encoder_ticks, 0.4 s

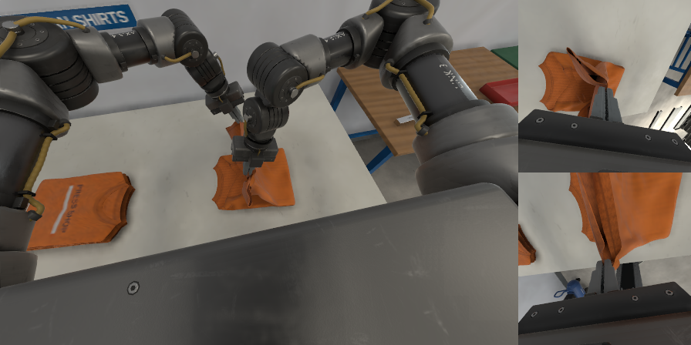R joints 94 15 -97 125 -69 -2 23, 375 -34 253, -6 24 -97, -6 -97 -24, 2. L joints 94 3 -103 71 -60 16 -22, 585 -41 252, -2 -36 -93, -7 -93 36, 2. Torso joints 851. Base. Head -12 62. Camera 114 -13 728, 46 -10 -88, -21 -98 0
3114,2222,949,3472,1265,2027,2304,2,3119,2083,877,2850,1368,2235,1796,2,851,0,0,2048,1912,2753

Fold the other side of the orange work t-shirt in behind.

3128,2306,964,3514,1292,2065,2271,2,3128,2059,896,2827,1371,2253,1807,1,854,0,0,2048,1912,2752
